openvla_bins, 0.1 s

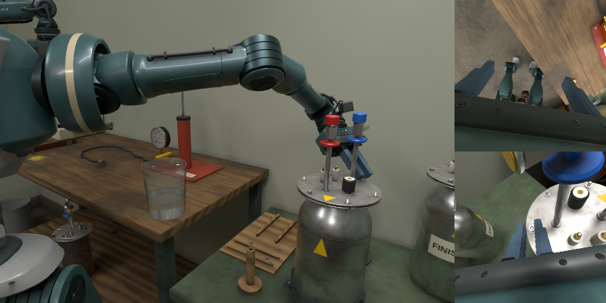R 311 49 686, 32 79 -52, -91 10 -41, 15. L -549 -229 955, 0 96 29, 99 -3 11, 110. Base. Camera 1231, 0 -96 -29

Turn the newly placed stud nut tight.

126 129 126 128 128 128 32 128 128 128 128 128 128 255 128 128 128
